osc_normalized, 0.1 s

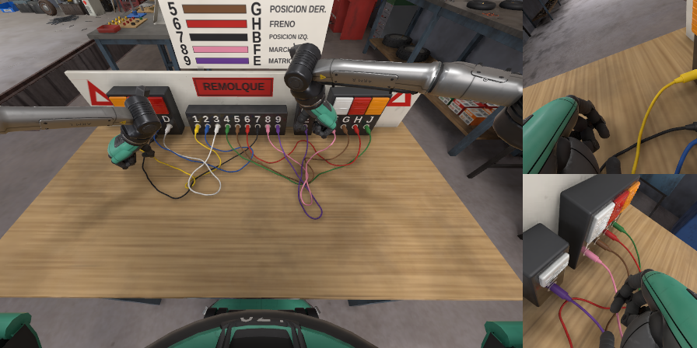R 562 -139 98, 18 20 -96, 15 -97 -17, 13, tips 17 27 106, 18 66 108, 6 44 73, -10 39 63, -21 39 58. L 519 376 29, 24 7 -97, 20 -98 -2, 13, tips 17 -27 106, 18 -67 108, 6 -44 74, -10 -41 66, -22 -39 59. Base. Head 0 46. Camera 127 0 454, 61 0 -79, 0 -100 0

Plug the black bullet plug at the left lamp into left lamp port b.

[-0.086, -0.133, 0.033, -0.030, -0.025, 0.113, 0.74, 0.000, 0.000, 0.000, 0.000, 0.000, 0.000, 0.000, 0.000, 0.000, 0.000, 0.000, 0.000, 0.000, 0.000, 0.000, 0.000, 0.000, 0.000, 0.000, 0.000, 0.000, 0.72, 0.000, 0.000, 0.000, 0.000, 0.000, 0.000, 0.000, 0.000, 0.000, 0.000, 0.000, 0.000, 0.000, 0.000, 0.000, 0.000, 0.000, 0.000, 0.000, 0.000]
